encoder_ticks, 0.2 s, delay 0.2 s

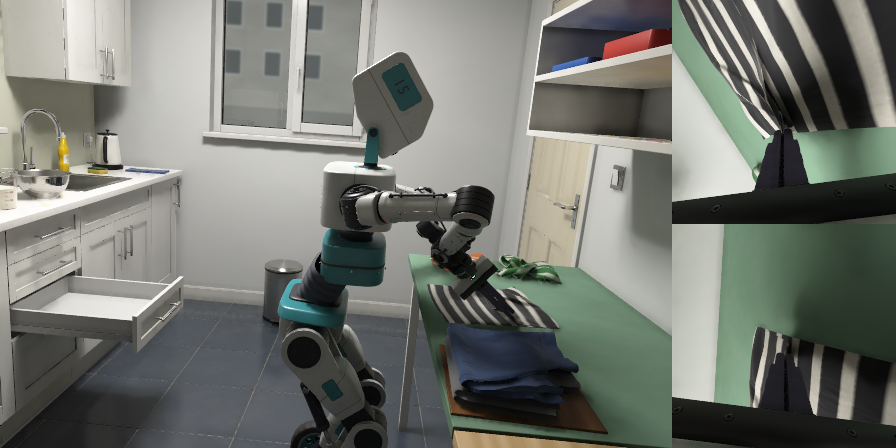R joints 105 35 -131 132 -157 74 29, 493 -148 835, 77 3 -64, -64 -2 -77, 2. L joints 76 41 -102 135 18 -91 -10, 473 140 835, 76 2 -65, -62 33 -72, 3. Torso joints 286. Base. Camera 61 -1625 1353, -5 98 -20, 100 6 7
3240,2445,554,3555,267,2885,2375,2,2914,2519,889,3579,2258,1015,1935,3,286,0,0,2048

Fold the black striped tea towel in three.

3235,2449,558,3553,266,2885,2369,12,2911,2515,889,3575,2254,1014,1939,13,286,0,0,2048
